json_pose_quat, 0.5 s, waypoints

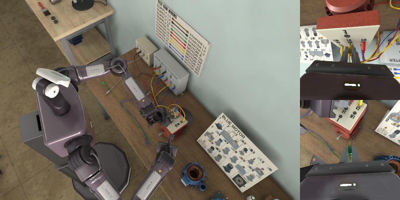R 511 -217 205, 35 44 -82, 78 -62 0, 11. L 613 -67 197, 74 0 -67, 0 100 0, 11. Base. Camera 250 -576 1520, 18 45 -87, 93 -38 0
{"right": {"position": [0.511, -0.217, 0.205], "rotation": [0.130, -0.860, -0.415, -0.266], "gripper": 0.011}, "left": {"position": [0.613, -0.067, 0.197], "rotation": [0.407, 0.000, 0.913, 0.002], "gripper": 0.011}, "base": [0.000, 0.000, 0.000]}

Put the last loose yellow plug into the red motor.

{"right": {"rotation": [0.129, -0.861, -0.415, -0.265], "gripper": 0.000}, "left": {"position": [0.611, -0.066, 0.179], "rotation": [0.407, 0.001, 0.913, -0.002], "gripper": 0.000}}
